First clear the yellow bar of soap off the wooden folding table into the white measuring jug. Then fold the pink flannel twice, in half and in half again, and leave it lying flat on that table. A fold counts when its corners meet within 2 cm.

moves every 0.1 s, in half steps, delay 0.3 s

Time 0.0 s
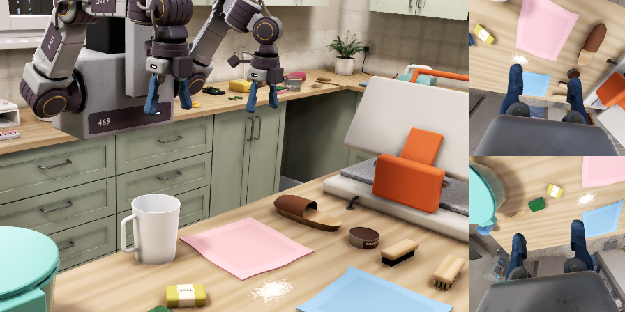C519 R474569506500600500569500573072e421524550 L522582579500600500568500573072e500524634

hold
B497505500
B491516500
B484529500
B480537500
B481534500
B488522500
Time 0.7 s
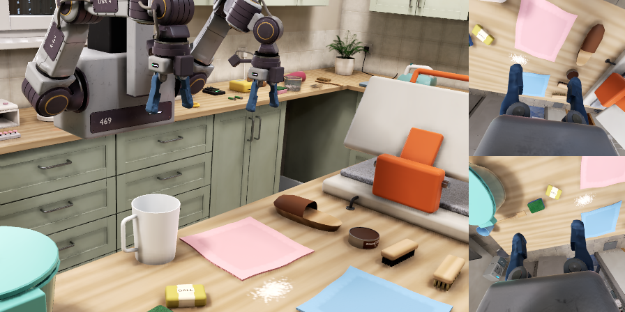C519 R475568510500600500569500573072e422524552 L523582583500600500568500573072e500524636

hold
hold
hold
hold
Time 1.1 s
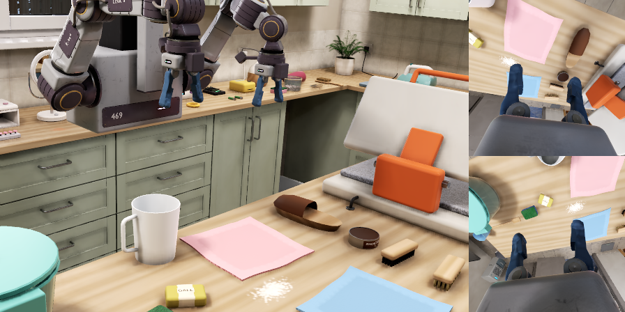C519 R478569523500600500569500573072e426524567 L527582597500600500568500573072e504524651

hold
hold
R497518497508514498500
R496538493516528497500
R495554491522540497500
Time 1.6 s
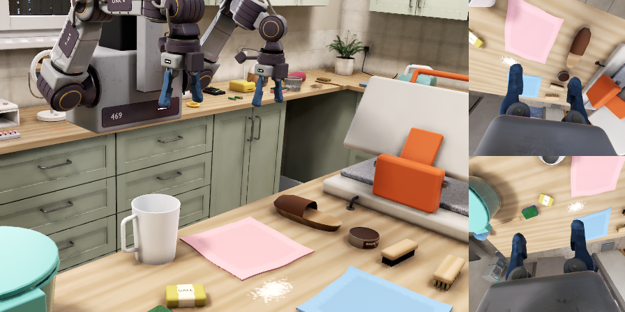C519 R478569522500600500569500573072e426524567 L526582596500600500568500573072e504524650

R495558491524544497500
R493560492524546497500
R493560490524546495500
R493560490525546494500
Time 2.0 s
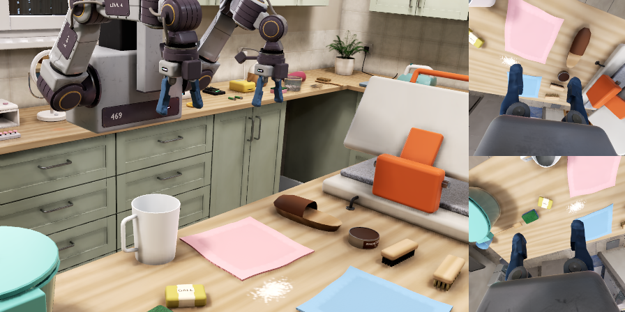C519 R478573522501600506576495564072e425525563 L526582596500600500568500573072e504524650

R495560489525546494500
R495558489525546494500
R495558489524546497500
R495558489524546497500
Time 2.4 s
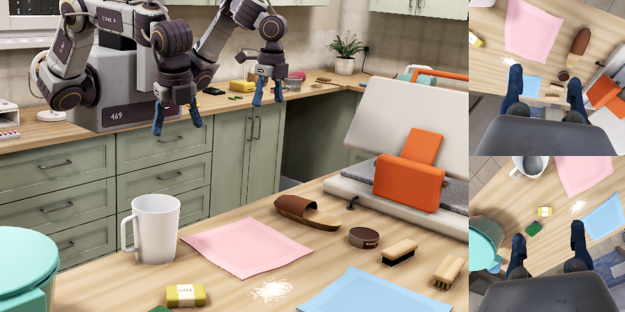C519 R477584520508598521591484538072e421529553 L526582596500600500568500573072e504524651

R497558489524544497500
R497558489524544495500
R497558489524546495500
R494558487524546495500
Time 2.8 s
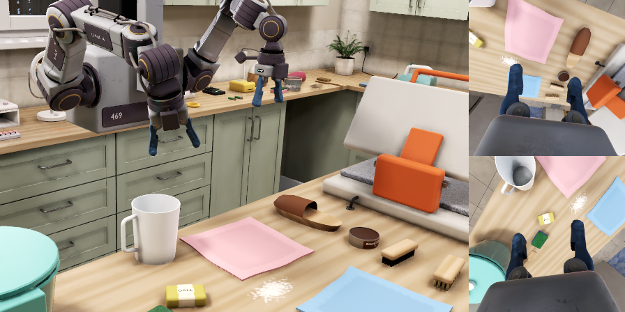C519 R476593518517594531597479511072e417534545 L526582596500600500568500573072e504524651

R495558489525546494500
R496558487525546494500
R496558487525546494500
R496558487524546495500
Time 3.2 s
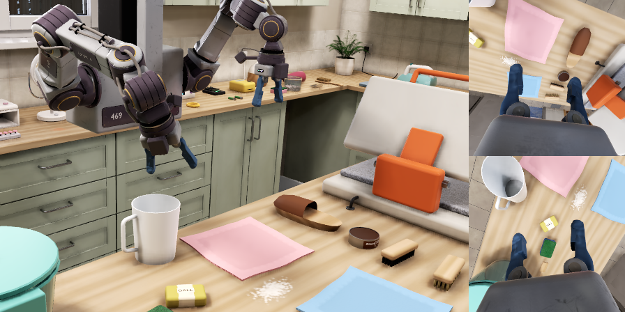C519 R475603516528589537596477484072e411541538 L526582596500600500568500573072e504524651

R494558487524546495500
R494558487524546495500
R496558487524546495500
R496558487525546494500
